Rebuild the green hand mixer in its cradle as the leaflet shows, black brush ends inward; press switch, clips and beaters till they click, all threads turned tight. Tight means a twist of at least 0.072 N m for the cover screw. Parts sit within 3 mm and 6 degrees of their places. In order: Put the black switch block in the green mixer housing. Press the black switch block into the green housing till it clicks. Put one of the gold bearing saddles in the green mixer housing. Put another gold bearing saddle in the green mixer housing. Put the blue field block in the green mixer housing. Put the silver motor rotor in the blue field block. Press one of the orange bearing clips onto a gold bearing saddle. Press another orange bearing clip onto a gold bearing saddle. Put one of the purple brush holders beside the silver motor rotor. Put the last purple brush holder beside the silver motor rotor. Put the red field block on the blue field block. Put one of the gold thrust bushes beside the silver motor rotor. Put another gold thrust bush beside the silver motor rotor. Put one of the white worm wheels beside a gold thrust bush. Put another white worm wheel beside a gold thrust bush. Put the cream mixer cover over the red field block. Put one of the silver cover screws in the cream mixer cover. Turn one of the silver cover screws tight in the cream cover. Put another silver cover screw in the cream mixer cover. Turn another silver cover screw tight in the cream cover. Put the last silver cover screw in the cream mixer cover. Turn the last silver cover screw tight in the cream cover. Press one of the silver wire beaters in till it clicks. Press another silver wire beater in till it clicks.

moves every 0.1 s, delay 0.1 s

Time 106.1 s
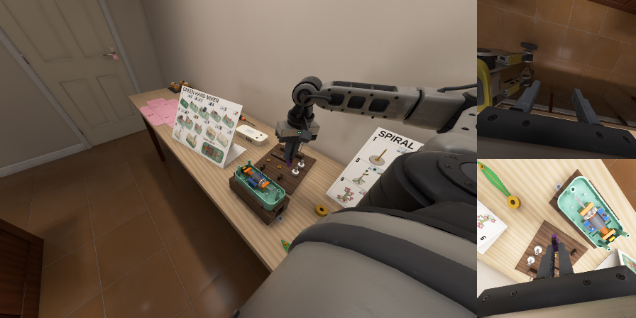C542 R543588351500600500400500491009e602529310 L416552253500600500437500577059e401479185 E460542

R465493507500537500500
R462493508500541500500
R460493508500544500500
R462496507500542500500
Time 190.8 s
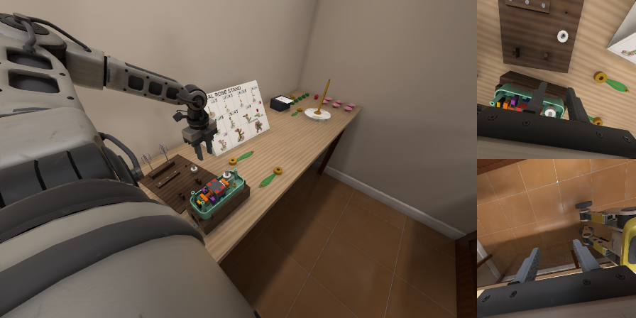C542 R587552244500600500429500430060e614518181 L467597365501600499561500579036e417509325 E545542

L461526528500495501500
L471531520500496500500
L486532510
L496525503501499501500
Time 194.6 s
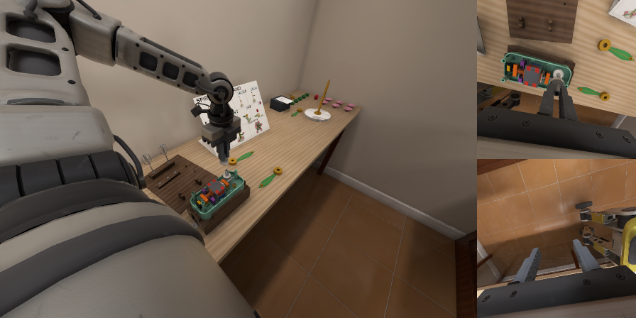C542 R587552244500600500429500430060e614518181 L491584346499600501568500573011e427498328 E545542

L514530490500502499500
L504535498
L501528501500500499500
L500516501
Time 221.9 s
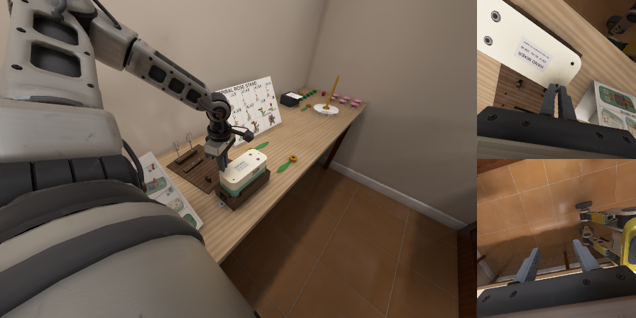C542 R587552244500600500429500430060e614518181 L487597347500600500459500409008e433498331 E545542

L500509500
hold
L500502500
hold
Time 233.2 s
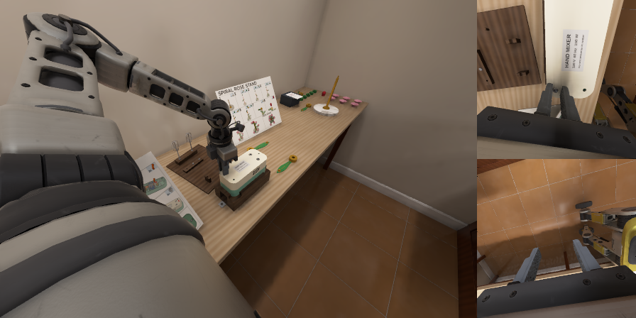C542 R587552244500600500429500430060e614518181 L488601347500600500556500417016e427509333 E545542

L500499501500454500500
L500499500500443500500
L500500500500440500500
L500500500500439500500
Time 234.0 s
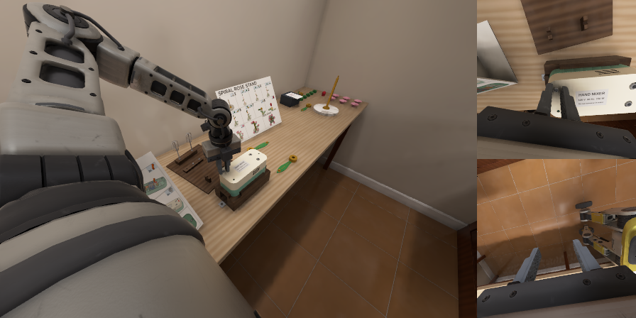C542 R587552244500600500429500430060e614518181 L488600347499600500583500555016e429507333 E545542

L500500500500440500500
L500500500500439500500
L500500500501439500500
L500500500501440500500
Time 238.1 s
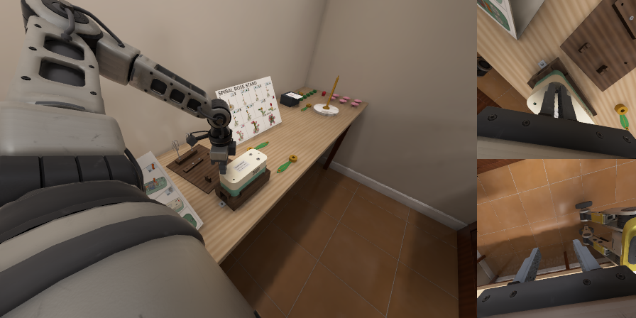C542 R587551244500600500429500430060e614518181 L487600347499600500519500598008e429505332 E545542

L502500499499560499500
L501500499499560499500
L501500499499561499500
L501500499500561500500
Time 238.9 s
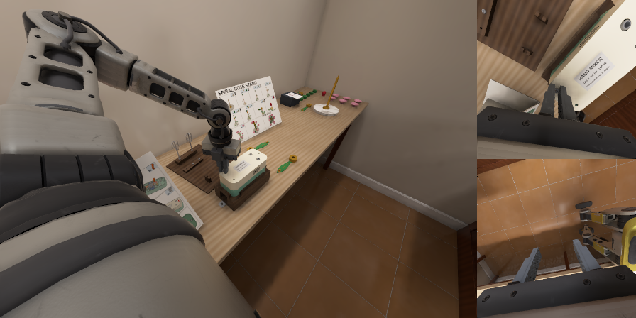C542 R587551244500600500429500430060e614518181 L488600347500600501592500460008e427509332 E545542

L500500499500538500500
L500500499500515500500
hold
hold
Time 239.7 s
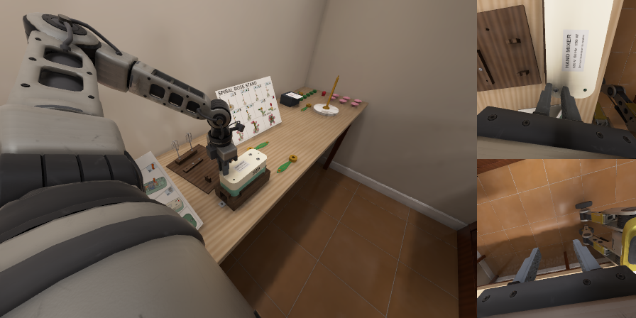C542 R587552244500600500429500430060e614518181 L488600347500600500555500417015e427509332 E545542

L500500501500497500500
L500500500500477500500
L500499500500454500500
L500499500500443500500
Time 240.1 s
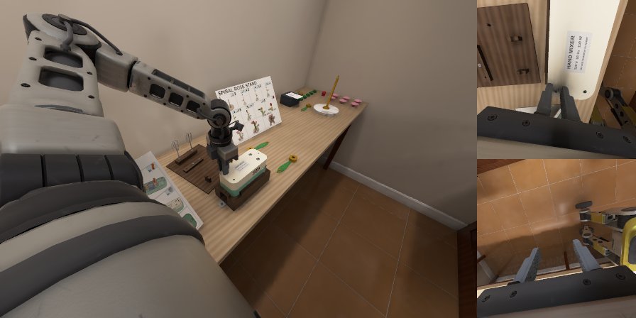C542 R587551244500600500429500430060e614518181 L488600347500600500566500425016e427509332 E545542

L500500500500440500500
L500500500500439500500
L500500500500439500500
L500500500500440500500
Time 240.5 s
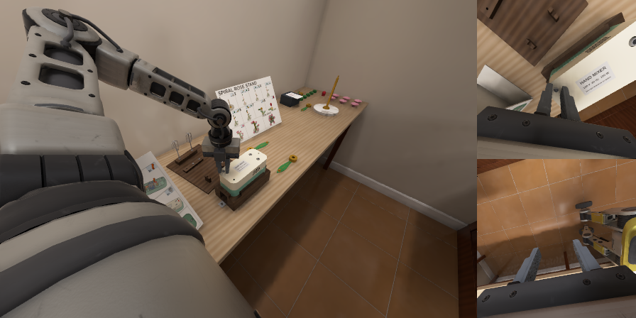C542 R587552244500600500429500430060e614518181 L488600347500600500600500503016e428508332 E545542

L500500500500440500500
L500500500500440500500
L500500500500439500500
L500500500500439500500
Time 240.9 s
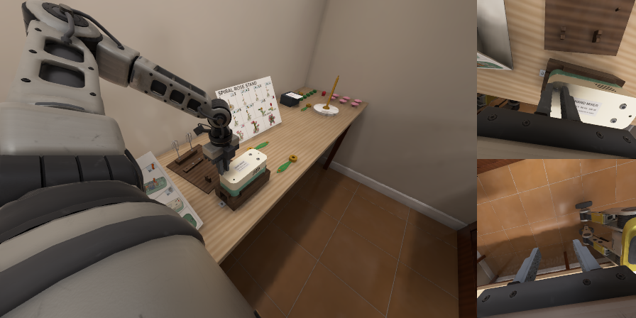C542 R587551244500600500429500430060e614518181 L488600347500600500561500579016e429506332 E545542

L500500500500440500500
L500500500501440500500
L500500500501440500500
L500500500500440500500
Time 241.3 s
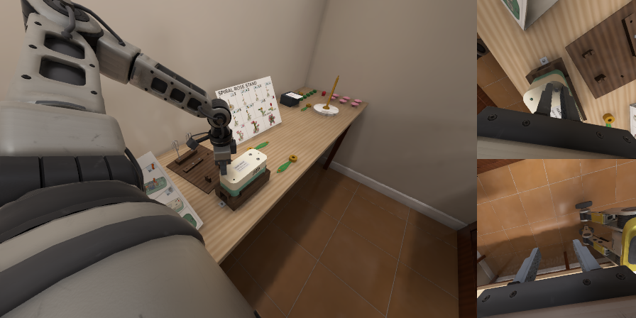C542 R587551244500600500429500430060e614518181 L488600347500600500476500597016e430504332 E545542

L500500500500439500500
L500500500500439500500
L500500500500440500500e508490500
L500500500500440500500
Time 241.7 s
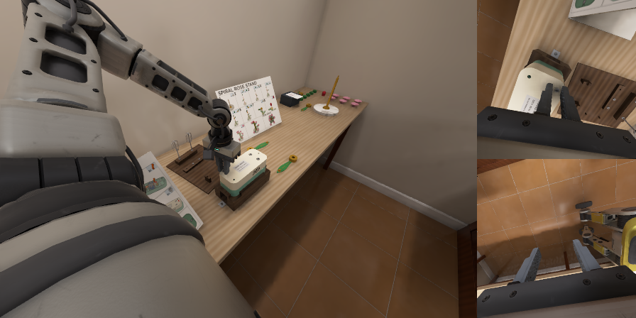C542 R587552244500600500429500430060e614518181 L488600347500600500409500541016e432501332 E545542

L500500500500439500500
L500500500500439500500
L500500500500440500500
L500500500500440500500
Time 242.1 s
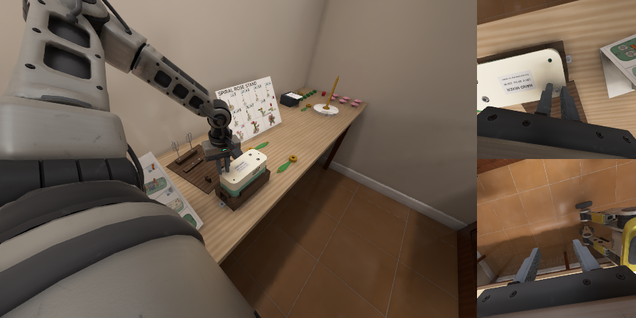C542 R587552244500600500429500430060e614518181 L488601347500600500411500454016e436497332 E545542

L500500500500440500500
L500500500500440500500e516486497
L500500500500442500500
L500500500500462500500
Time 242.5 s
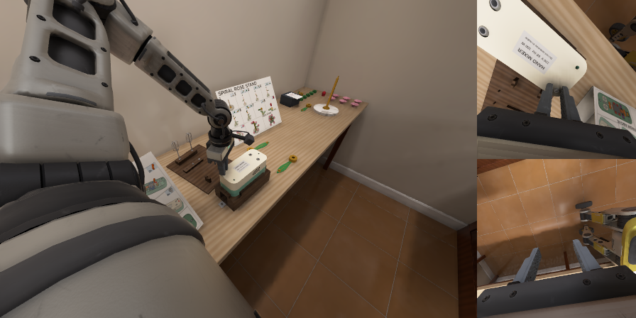C542 R587552244500600500429500430060e614518181 L488601347500600500479500402016e442492331 E545542

L500500500500485500484
hold
hold
hold
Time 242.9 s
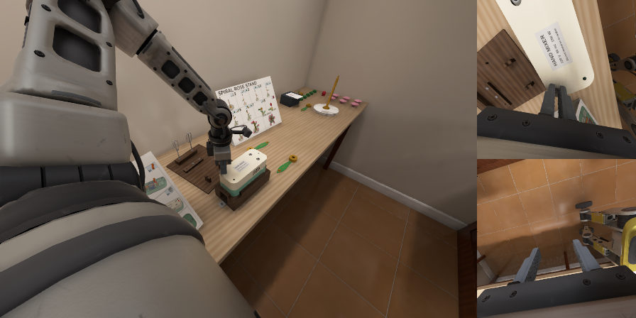C542 R587551244500600500429500430060e614518181 L488600347500600500514500401008e445489331 E545542

L500500500500503500500
L500500500500523500500
L500500500500546500500
L500500500500557500500
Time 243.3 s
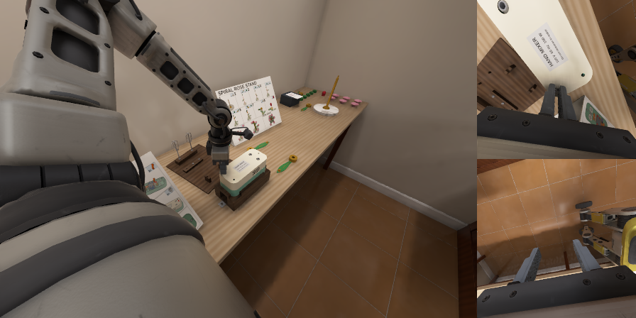C542 R587552244500600500429500430060e614518181 L488600347500600500491500400008e444490331 E545542

L500500500500560500500
L500500500500561500500
L500500500500560500500
L500500500500560500500
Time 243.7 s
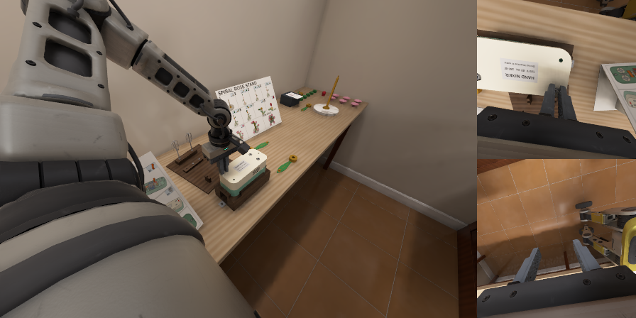C542 R587551244500600500429500430060e614518181 L487600347500600500417500445008e438496332 E545542

L500500500500560500500
L501500501500560500500
L501500501500561500500
L501500501500561500500
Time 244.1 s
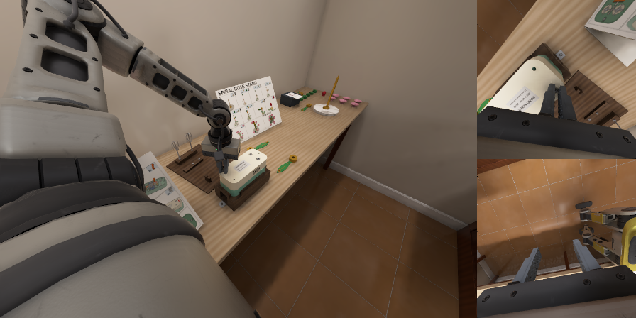C542 R587551244500600500429500430060e614518181 L487600347500600500405500530008e433500332 E545542

L501500500500560500500
L501500500500560500500
L501500500500561499500
L502500500500561499500
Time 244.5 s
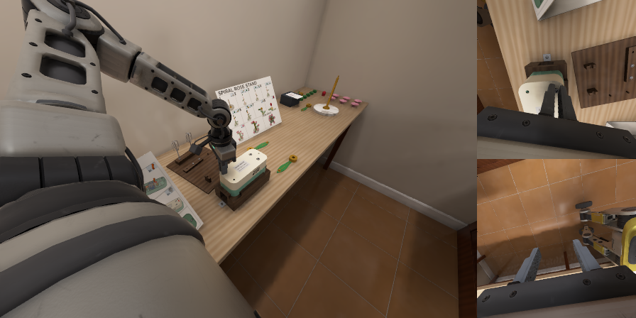C542 R587551244500600500429500430060e614518181 L487600347499600500464500593008e431503332 E545542

L502500500500560500500
L502500500500560500500
L501500500499561500500
L501500500499561499500
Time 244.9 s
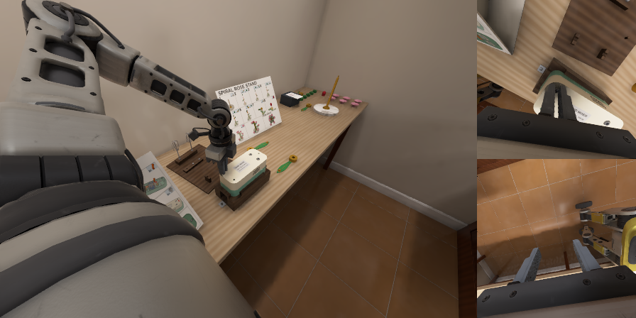C542 R587551244500600500429500430060e614518181 L487600347499600500550500586008e429506332 E545542

L501500499500561500500
L501500499500560500500
L501500499500560500500
L501500499499561500500
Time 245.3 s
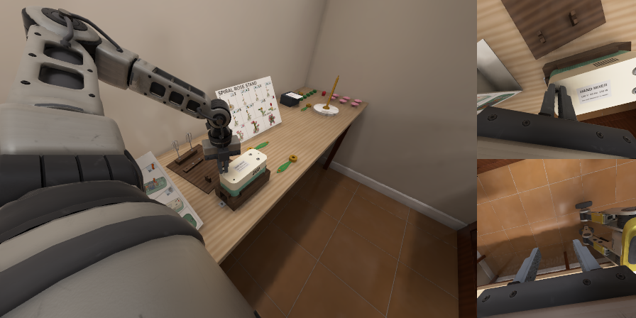C542 R587551244500600500429500430060e614518181 L487600347500600500599500515008e428508332 E545542

L501500499499561500500
L501500499500560500500
L500500499500558500500
L500500499500538500500
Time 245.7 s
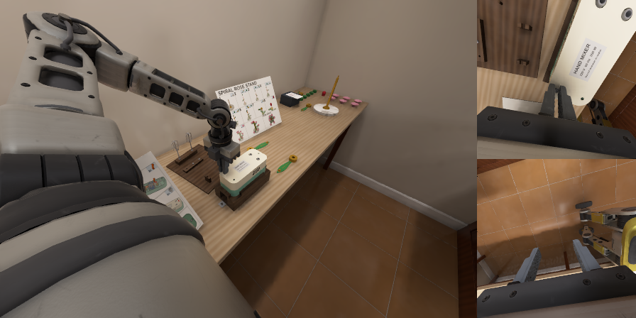C542 R587551244500600500429500430060e614518181 L488600347500600500573500432008e427509332 E545542

L500500499500515500500
hold
hold
L500500499500500500510
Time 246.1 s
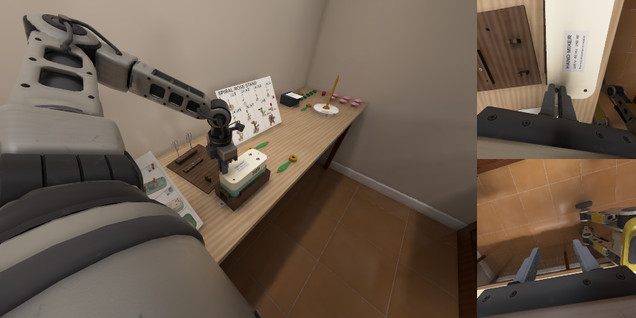C542 R587551244500600500429500430060e614518181 L488600347500600500555500417008e427509332 E545542

L500500499500500500508
L500500500500497500500
L500500501500478500500
L500499501500456500500
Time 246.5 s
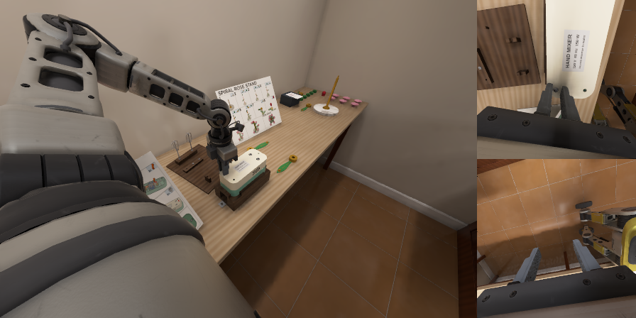C542 R587551244500600500429500430060e614518181 L488600347500600500560500420016e427509332 E545542

L500499500500445500500
L500500500500442500500
L500500500500442500500
L500500500500442500500
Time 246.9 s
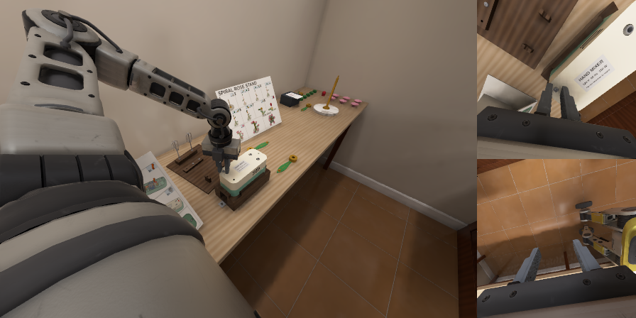C542 R587552244500600500429500430060e614518181 L488600347500600500599500488016e427508332 E545542

L500500500500442500500
L500500500500442500500
L500500500500442500500
L500500500500442500500
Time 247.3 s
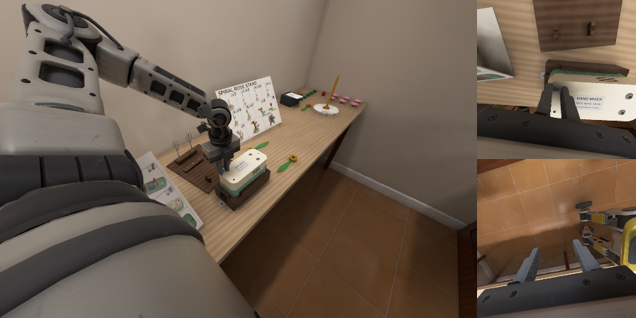C542 R587551244500600500429500430060e614518181 L488600347500600500574500567016e429507332 E545542

L500500500500442500500
L500500500500442500500
L500500500500442500500
L500501500500442500500
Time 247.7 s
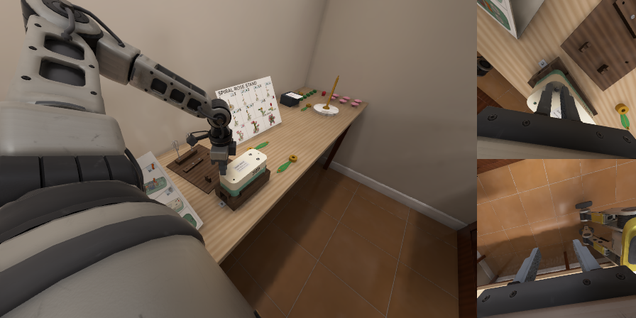C542 R587551244500600500429500430060e614518181 L487600347500600500497500600016e430505332 E545542

L500501500500442500500
L500500500500442500500
L500500500500442500500
L500500500500442500500
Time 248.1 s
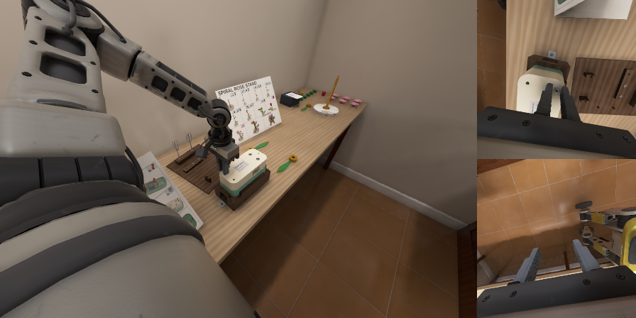C542 R587552244500600500429500430060e614518181 L488600347500600500422500563016e431502332 E545542

L500501500500442501500
L500501500500442500500
L500501499500442500500
L500501500500442500500
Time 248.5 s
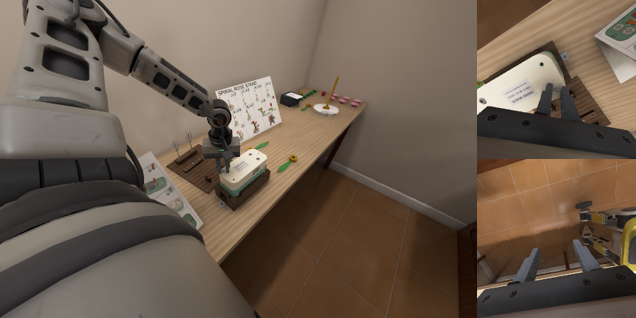C542 R587552244500600500429500430060e614518181 L488601347500600500402500482016e434499332 E545542

L500501500500442500500e512489500
L500501500500445500500
L500501500500464500500
L501501499500485500484
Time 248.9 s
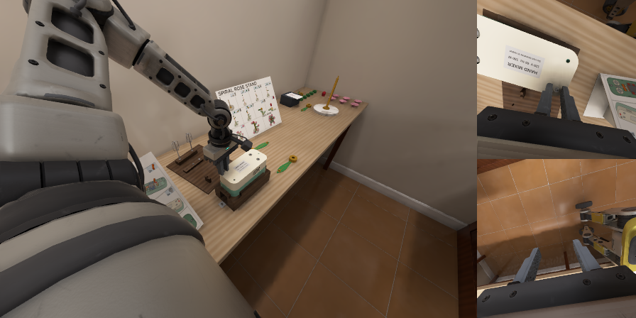C542 R587552244500600500429500430060e614518181 L487601347500600500445500417015e439495332 E545542

hold
hold
hold
L500501500500504499500
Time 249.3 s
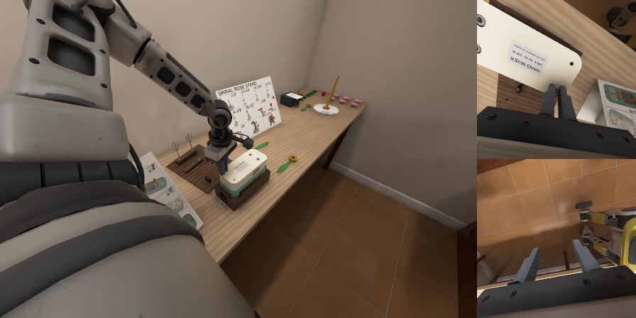C542 R587552244500600500429500430060e614518181 L488601347499600500450500413008e440494332 E545542

L500501500499522499500
L500501500499544500500
L500501500500556500500
L500501500500559500500
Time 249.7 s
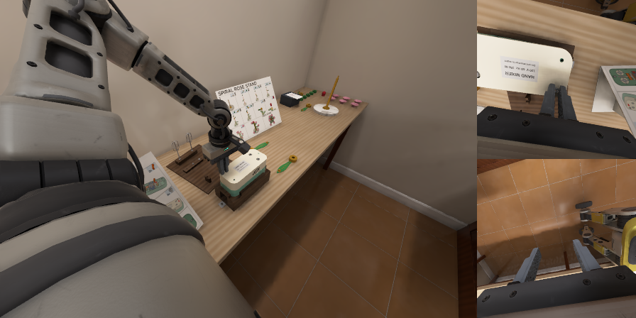C542 R587552244500600500429500430060e614518181 L488601347500600500419500441008e437496332 E545542

L500501501500560500500
L501501501500560500500
L501501501500559500500
L501501501500559500500
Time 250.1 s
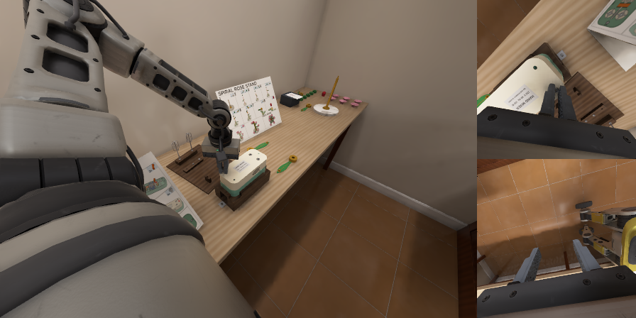C542 R587552244500600500429500430060e614518181 L487601347500600500403500523008e434500333 E545542

L501502500500560500500
L501502500500560500500
L501502500500559500500
L501502500500559500500
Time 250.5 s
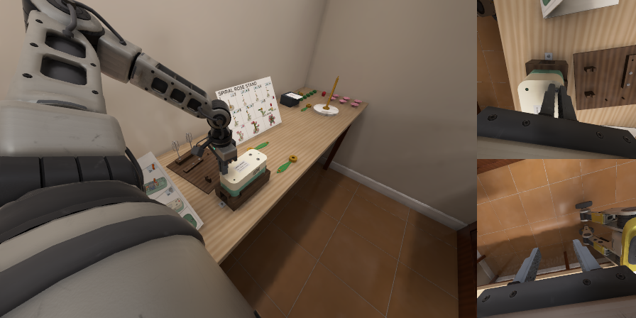C542 R587552244500600500429500430060e614518181 L487601347500600500454500589008e431503333 E545542

L501502500500560500500
L501502500500560500500
L500502500500560500500
L500502500500560500500
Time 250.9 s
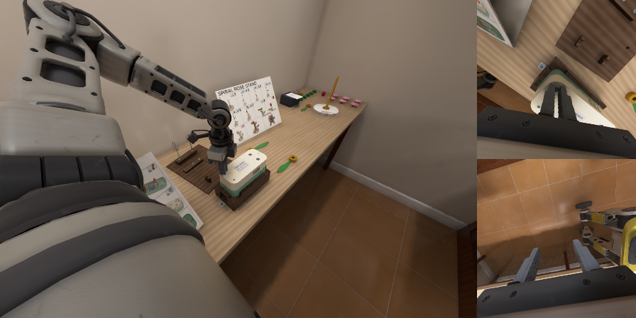C542 R587552244500600500429500430060e614518181 L488601347500600500537500593008e429506333 E545542

L500502500500560500500
L499502501500559500500
L500502501500559500500
L500502502500560500500
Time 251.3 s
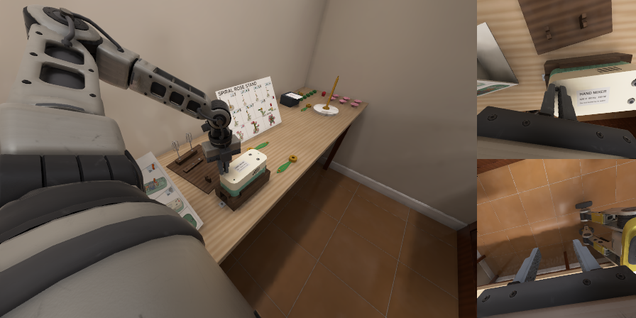C542 R587552244500600500429500430060e614518181 L488601347500600500595500533008e428507333 E545542

L501502501500560500500
L501502501500560500500
L501502500500560500500
L501502499500557500500
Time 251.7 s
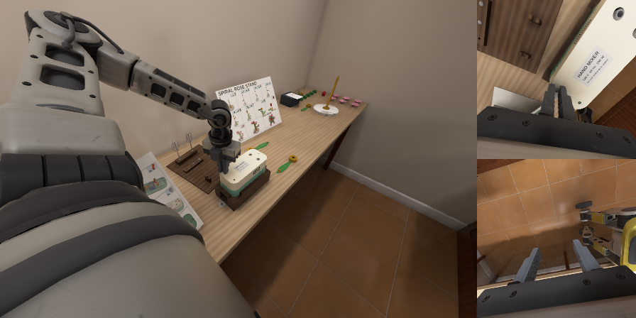C542 R587552244500600500429500430060e614518181 L488601348500600500586500449008e428508333 E545542

L500502499500538500500
L500502499499516500500
hold
hold
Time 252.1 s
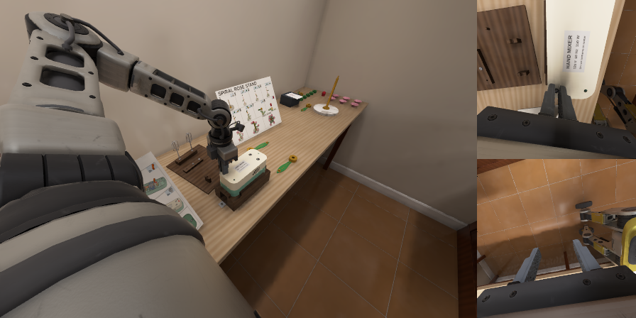C542 R587552244500600500429500430060e614518181 L488601348500600500556500417008e427509333 E545542

L500500500500500500500
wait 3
L500500500500500500510
L500500500500500500508
hold
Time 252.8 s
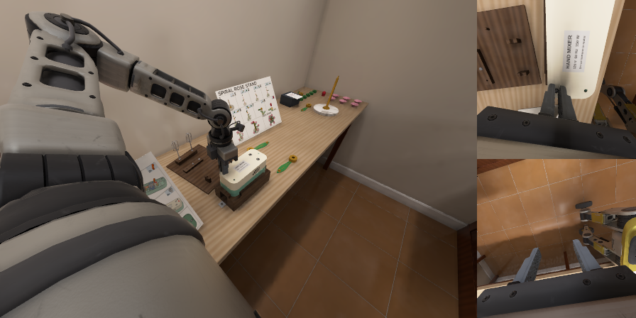C542 R587552244500600500429500430060e614518181 L488601347500600500556500417017e427509333 E545542

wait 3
L499502499500501500500
L499502498
L499490498
L498476499
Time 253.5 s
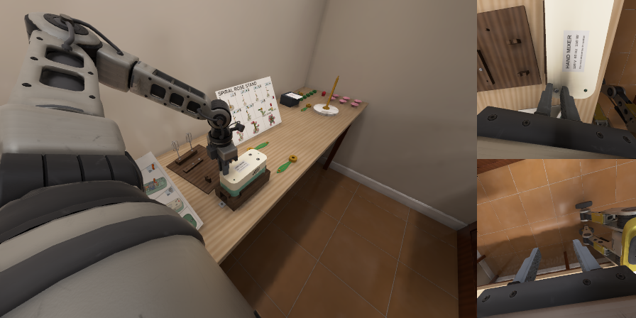C542 R587552244500600500429500430060e614518181 L488601347500600500555500417015e427509333 E545542

L496472502500494499500
L491481506500486500510
L484496515500473500500
L477509523500461500500
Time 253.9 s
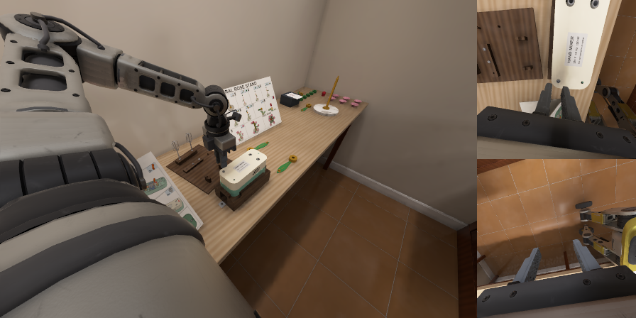C542 R587552244500600500429500430060e614518181 L486591348500600500563500423026e421509329 E545542

L474515526500455500500
L473515527500453501500e496500497
L473514527500453500500e500498499
L473514527500453500500e499500499
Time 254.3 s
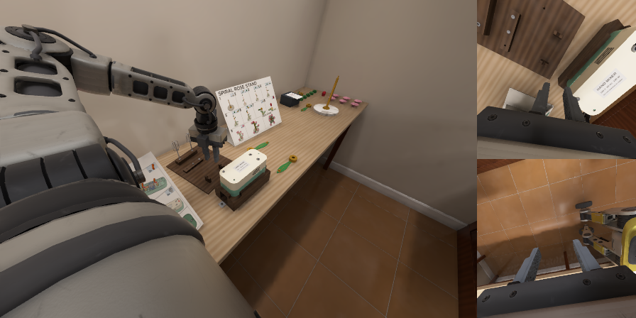C542 R587552244500600500429500430060e614518181 L475596359500600500597500475026e417512327 E545542

L473515527500453500500
L473515526500453501500
L474515526500453500500
L474514527501454500500
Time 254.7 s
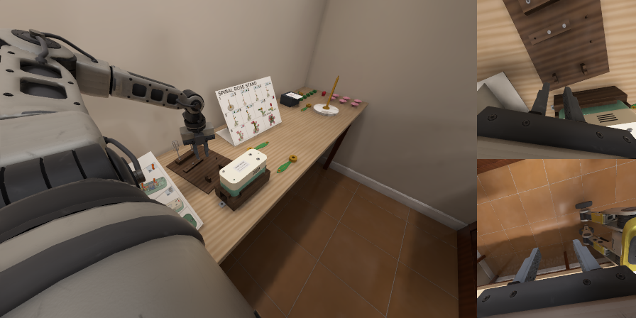C542 R587552244500600500429500430060e614518181 L463602370500600500590500544026e417514327 E545542

L473515527500454501500
L475515526500455501500e498525502
L480515519500465500500e501516503
L486514513501477500500e507501506
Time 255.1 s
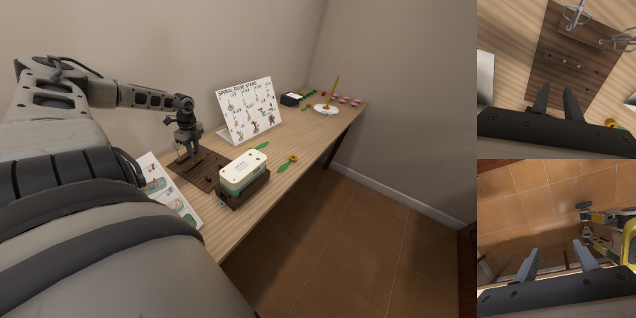C542 R587552244500600500429500430060e614518181 L452609382500600499541500591026e416524328 E545542

L490514511501482500500e514491510
L491514511501483501500e519489513
L494520507500488501500e521493513
L497527503e521500513
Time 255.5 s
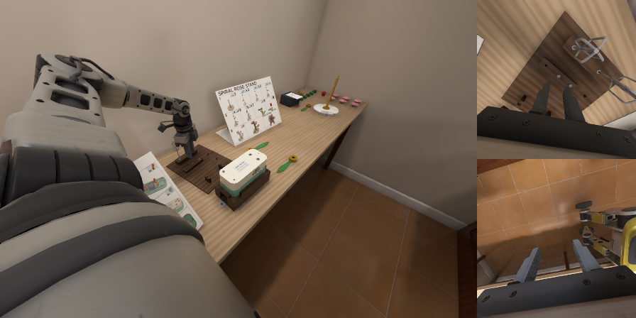C542 R587552244500600500429500430060e614518181 L447615387500600500510500599026e421522332 E545542

L499522500
L500510499
L500502500
hold
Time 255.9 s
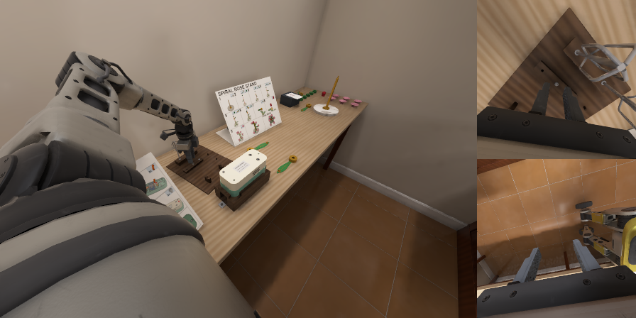C542 R587552244500600500429500430060e614518181 L446624388499600500506500600026e427523335 E545542

L500500500
hold
L500505499
L501513499500500499500
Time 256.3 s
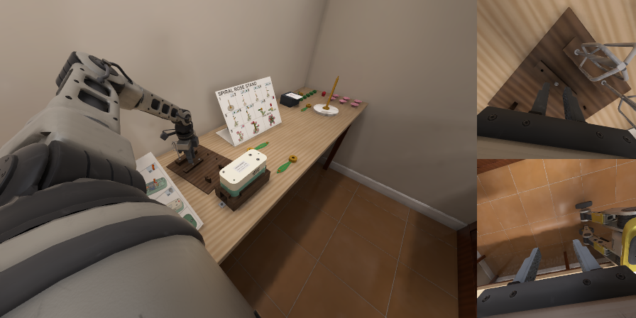C542 R587552244500600500429500430060e614518181 L446624388500600500506500600026e427523336 E545542

L504518497499501498500e521499510
L501515499500500499500e539489516
L497506505502499501500e535488512
L496500505
